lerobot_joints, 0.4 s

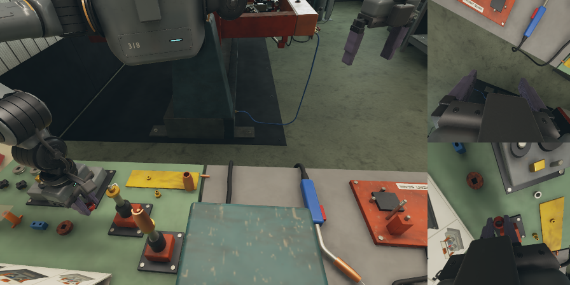R joints 104 40 -122 104 -66 4 -94, 476 -241 947, 1 0 -100, -91 41 -1, 23. L joints -2 132 -2 105 -73 39 111, 375 520 1210, 0 0 -100, 0 -100 0, 94. Torso joints 455. Base. Camera 840 70 1451, -72 8 -69, 17 98 -6
{"right_j1.pos": 103.7, "right_j2.pos": 40.3, "right_j3.pos": -121.6, "right_j4.pos": 104.1, "right_j5.pos": -65.6, "right_j6.pos": 4.5, "right_j7.pos": -94.0, "right_grip.pos": 24, "left_j1.pos": -1.5, "left_j2.pos": 132.2, "left_j3.pos": -2.3, "left_j4.pos": 104.9, "left_j5.pos": -72.8, "left_j6.pos": 39.4, "left_j7.pos": 110.8, "left_grip.pos": 100, "t1.pos": 455.4, "forward.pos": 0.0, "left.pos": 0.0, "turn_left.pos": 0.0}

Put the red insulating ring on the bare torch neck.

{"right_j1.pos": 111.9, "right_j2.pos": 34.1, "right_j3.pos": -117.7, "right_j4.pos": 104.7, "right_j5.pos": -71.0, "right_j6.pos": 13.5, "right_j7.pos": -96.3, "right_grip.pos": 18, "left_j1.pos": -1.5, "left_j2.pos": 132.4, "left_j3.pos": -2.3, "left_j4.pos": 104.8, "left_j5.pos": -72.9, "left_j6.pos": 39.5, "left_j7.pos": 110.7, "left_grip.pos": 100, "t1.pos": 454.1, "forward.pos": 0.0, "left.pos": -0.1, "turn_left.pos": 0.0}
